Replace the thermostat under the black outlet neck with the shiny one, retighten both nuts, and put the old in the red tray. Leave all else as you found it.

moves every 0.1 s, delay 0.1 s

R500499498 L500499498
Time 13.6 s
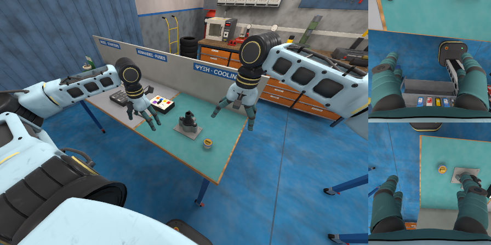C546 R538575332500600500412500548112t519434631i519566631m481566631r481434631e575531266 L449594348500600500588500452112t519566631i519434631m481434631r481566631e388547301 E529546

B500502500
B501508499
B502517497
B504527496
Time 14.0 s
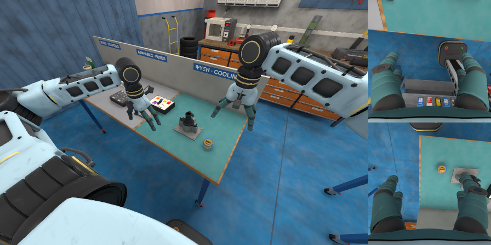C546 R537575332500600500412500548112t519434631i519566631m481566631r481434631e575531266 L449594348500600500588500452112t519566631i519434631m481434631r481566631e388546302 E529546

B505535495
B506542494
B507548493
B508553492
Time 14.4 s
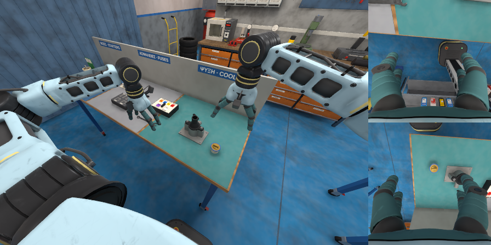C546 R537575332500600500412500548112t519434631i519566631m481566631r481434631e576531265 L449594348500600500588500452112t519566631i519434631m481434631r481566631e390546300 E529546

B508556492
B508558492
B509560491
R501500498 B509560491
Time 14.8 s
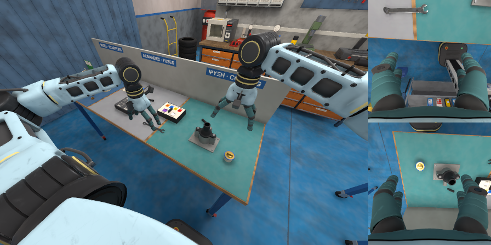C546 R537575332500600500412500548112t519434631i519566631m481566631r481434631e577531264 L449594348500600500588500452112t519566631i519434631m481434631r481566631e391546299 E529546

B508559491
B507555492
B507551493
B507545494
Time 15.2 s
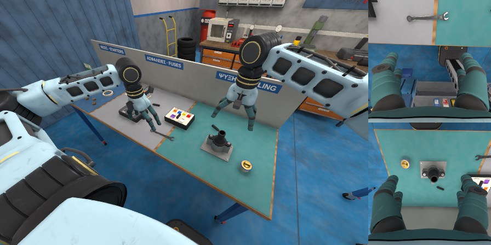C546 R538575332500600500412500548112t519434631i519566631m481566631r481434631e578531264 L450595348500600500588499452112t519566631i519434631m481434631r481566631e391546299 E529546

B506539494
B504531495
L501499497 B503523497
B502514498
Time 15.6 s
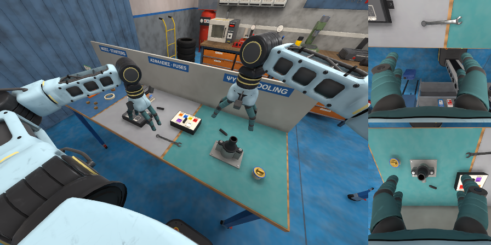C546 R538575332500600500412500548112t519434631i519566631m481566631r481434631e577531264 L450595347500600500588500452112t519566631i519434631m481434631r481566631e390546300 E529546

hold
hold
hold
hold
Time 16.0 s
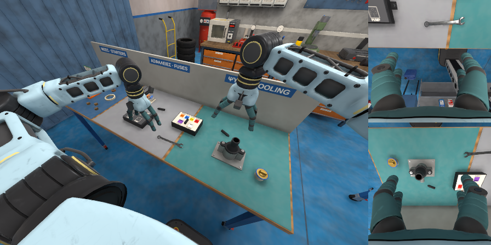C546 R538575332500600500412500548112t519434631i519566631m481566631r481434631e576531265 L450594347500600500588500452112t519566631i519434631m481434631r481566631e389547301 E529546

hold
hold
hold
hold
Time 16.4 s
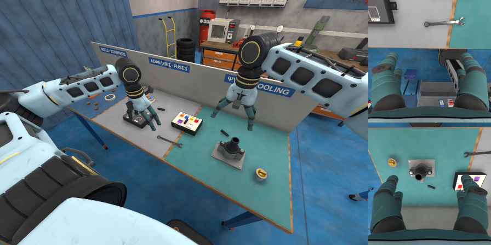C546 R538575332500600500412500548112t519434631i519566631m481566631r481434631e575531266 L449595348500600500588500452112t519566631i519434631m481434631r481566631e389547301 E529546

hold
hold
hold
hold
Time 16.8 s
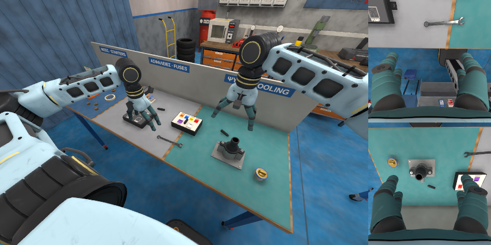C546 R538575332500600500412500548112t519434631i519566631m481566631r481434631e575531266 L449594348500600500588500452112t519566631i519434631m481434631r481566631e388547302 E529546

hold
L500499498500501500500
L500500498500504499500
L501501498499509498500
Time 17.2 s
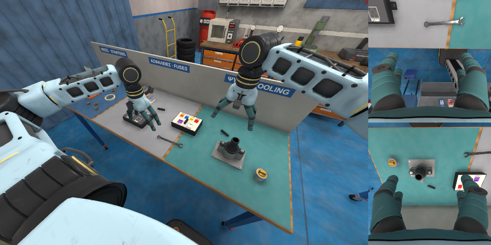C546 R538575332500600500412500548112t519434631i519566631m481566631r481434631e575531266 L449594348500600500587500451112t519566631i519434631m481434631r481566631e389547301 E529546

L501503499499514497500
L501505499499519497500
L503506500499524495500
L505507500499529494500e500508502
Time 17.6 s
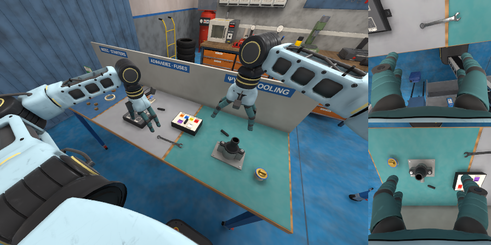C546 R538575332500600500412500548112t519434631i519566631m481566631r481434631e575531266 L450596348504600498578496437112t519566631i519434631m481434631r481566631e388550302 E529546

L508507500499535492500e502509503
L511508500500540491500e504512505
L514509500501545490500e505516506
L518510501502549489500e508518509
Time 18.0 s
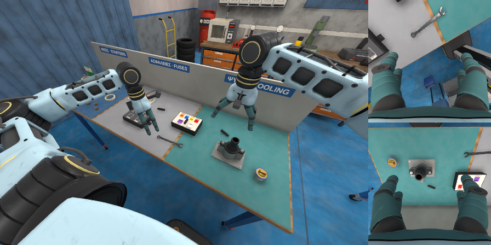C546 R538575332500600500412500548112t519434631i519566631m481566631r481434631e575531266 L453598349511599494545490411112t519566631i519434631m481434631r481566631e389553302 E529546

L522510501504554488500e512520512
L526509501505558487500e514519514
L530508500507562486500e516518515
L533507500509565485500e518514517
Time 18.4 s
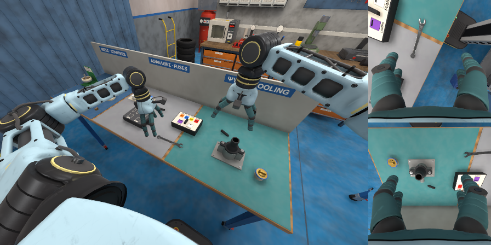C546 R538575332500600500412500548112t519434631i519566631m481566631r481434631e575531266 L460602349519597488482492402112t519566631i519434631m481434631r481566631e392559305 E529546

L535505500511568485500e521512519
L537503499513570485500e522506520
L538501499515571486500e524502521
L538499499516572486500e526497522
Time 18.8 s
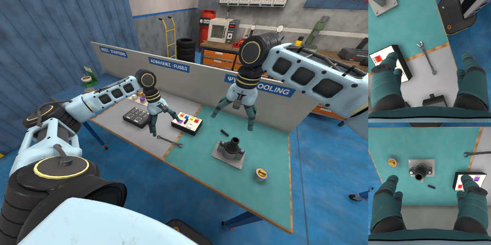C546 R538575332500600500412500548112t519434631i519566631m481566631r481434631e575531266 L473604350524595482417511446112t519566631i519434631m481434631r481566631e398563311 E529546

L536497500517572487500e528495522
L534496500517572489500e528491521
L531494501517570491500e528487520
L528493502517568493500e527484518
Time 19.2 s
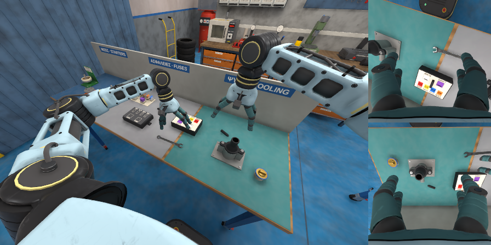C546 R538575332500600500412500548112t519434631i519566631m481566631r481434631e575531266 L483604350523595481405527519112t519566631i519434631m481434631r481566631e407562319 E529546

L524492504516566494500e526482516
L521491505516563496500e525479514
L517490506515559498500e523477512
Re499501500 L513489507514554500500e521475509
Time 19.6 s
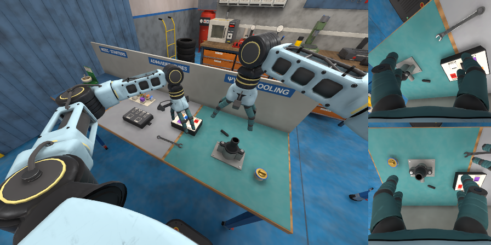C546 R537575332500600500412500548112t519434631i519566631m481566631r481434631e575531266 L492602352515598485458520589112t519566631i519434631m481434631r481566631e416556324 E529546

L509489508512549501500e519475507
L507489509510544502500e516478505
L505489509509538503500e515481504
L503489508508533504500e514481503
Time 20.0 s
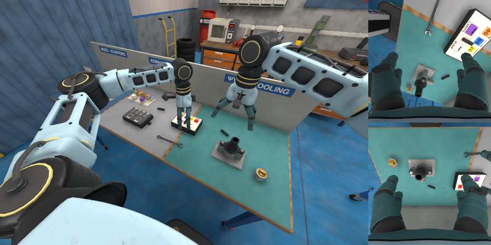C546 R537575332500600500412500548112t519434631i519566631m481566631r481434631e575531266 L495598356507599492514507599112t519566631i519434631m481434631r481566631e422547327 E529546

L501491507507527504500e509484501
L501492505505521503500e509487501
L500494503504515502500e507491501
L500496501502509501500
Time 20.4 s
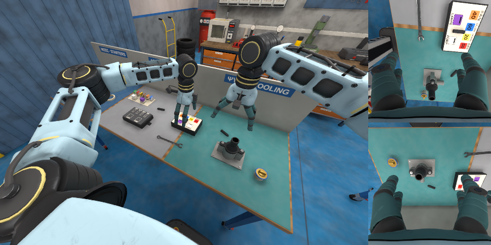C546 R537575332500600500412500548112t519434631i519566631m481566631r481434631e575531266 L496595358501600498541501591112t519566631i519434631m481434631r481566631e425541328 E529546

hold
hold
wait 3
L501499497
L501498497
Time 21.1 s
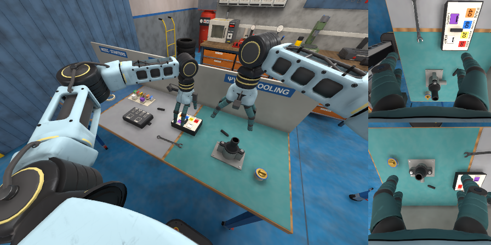C546 R537575332500600500412500548112t519434631i519566631m481566631r481434631e575531266 L496595359500600500549500587112t519566631i519434631m481434631r481566631e425540327 E529546

hold
hold
hold
R506504497500494500500t500507500i500493500m500493500r500507500 L511505495t500493500i500507500m500507500r500493500
R512510496500488500500t500512500i500488500m500488500r500512500 L522510491t500488500i500512500m500512500r500488500
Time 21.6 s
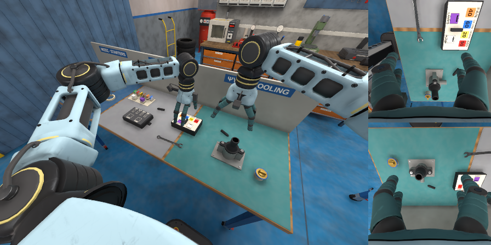C546 R537575332500600500412500548112t519434631i519566631m481566631r481434631e575531266 L496594359500600500548500587112t519566631i519434631m481434631r481566631e425540327 E529546

R516514495500483500500t500511500i500489500m500489500r500511500 L531514489t500488500i500512500m500512500r500488500
R518515495500481500500t500511499i500489499m500489499r500511499 L534514488t500489500i500511500m500511500r500489500
R518514494500481500500t500511500i500489500m500489500r500511500 L533514488t500489500i500511500m500511500r500489500
R517514494500481500500t500511500i500489500m500489500r500511500 L532515488501500500500t500489500i500511500m500511500r500489500
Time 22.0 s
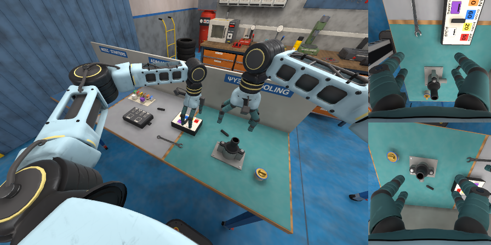C546 R542579331500600500406500533089t519448631i519553631m481553631r481447631e579534264 L504598356500600500548500587089t519552631i519447631m481447631r481553631e432541329 E529546

R516514494500481500500t500512500i500488500m500488500r500512500 L531515488t500489500i500511500m500511500r500489500
R516515495500481500500t500512500i500489500m500489500r500511500 L532515488t500489500i500511500m500511500r500489500e532503502
R517515495500481500500t500512500i500489500m500489500r500511500 L532514488t500489500i500511500m500511500r500489500
R517515495500481500500t500512500i500488500m500488500r500512500 L532514488500500500500t500488500i500511500m500511500r500489500
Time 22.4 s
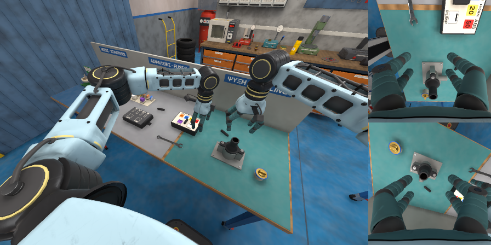C546 R547584330500600500401500511061t519463631i519540631m481540631r481460631e584537262 L515604353500600500548500587063t519538631i519459631m481459631r481541631e442543331 E529546

R517514495500482500500t500512500i500488500m500488500r500512500 L530515489t500488500i500512500m500512500r500488500
R516514495500482500500t500505500i500488500m500488500r500512500 L527516489t500494500i500512500m500512500r500488500
R516514495500482500500t500505500i500494500m500494500r500506500e510506493 L523515490t500494500i500506500m500506500r500494500
R516515495500481500500i500494500m500494500r500506500e509505494 L520515491i500506499m500506499r500494499
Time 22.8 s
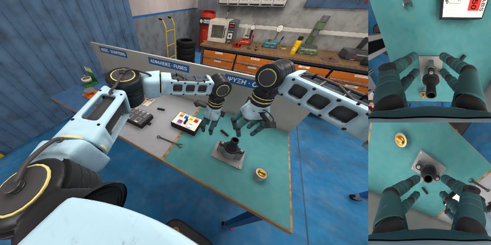C546 R552589329500600500400500492037t519475631i519528632m481528632r481472632e587540260 L524608350499600500549501587038t519526632i519471632m481471632r481529632e452545330 E529546

R516514495500481500500t500507498i500491497m500491497r500509497 L515514493t500492498i500510497m500510497r500490497
R516514495500481500500t500501499i500498499m500498499r500502499 L512514494t500498499i500502499m500502499r500498499
R516515495501481500500t500499500 L508513495t500501500i500501500m500501500r500499500
R516515495500481500500t500498501i500502501m500502501r500498501 L507513494m500498501r500502501
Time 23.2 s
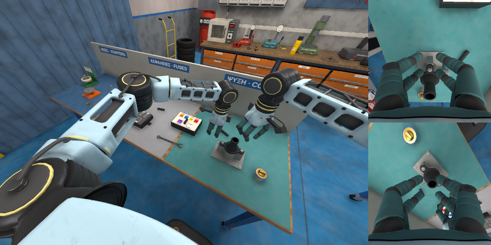C546 R558594327500600500406500467022t519481630i519519630m481519630r481481630e591542258 L531614347499600500548501587022t519519630i519481630m481481630r481519630e458548330 E529546

R517515495500482499500 L507513495i500499501
R516514496500482499500 L506513495
R516514496500482500500 L504510496
R515514496500481500500
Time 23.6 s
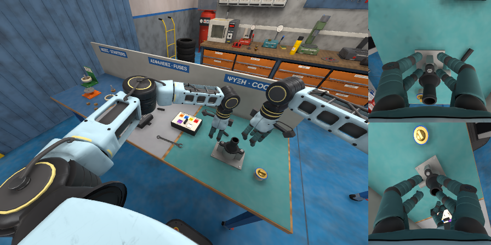C546 R564600326500600500415500447026t519479631i519521631m481521631r481479631e594545256 L534619346499600500548500587026t519521631i519479631m481479631r481521631e461550329 E529546

R516514495500481500500
R516515495501481500500
R515515495501481500500
R514515496501481500500
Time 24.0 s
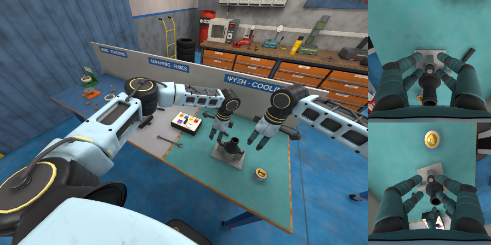C546 R570605325500600500429500429026t519479631i519521631m481521631r481479631e597548253 L535620345500600500548500587026t519521631i519479631m481479631r481521631e461551329 E529546

R511515497500481499500e502504497
R508517498500483500500
R502519501500488500500
R496521502
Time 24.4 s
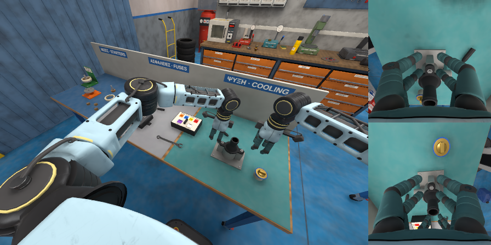C546 R574611325500600500447500415026t519479631i519521631m481521631r481479631e598550252 L535620346500600500548500587026t519521631i519479631m481479631r481521631e461551329 E529546

R491522504
R490522504
R492515503
R495508501
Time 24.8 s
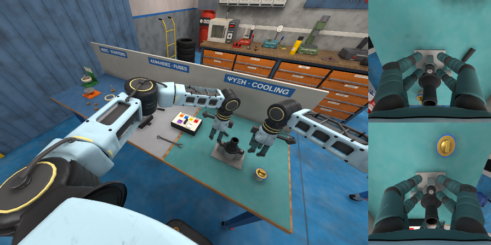C546 R572618326500600500452500413026t519479631i519521631m481521631r481479631e596553254 L535621346500600500548500587026t519521631i519479631m481479631r481521631e461551329 E529546

hold
hold
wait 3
R499498498 L499499500
hold
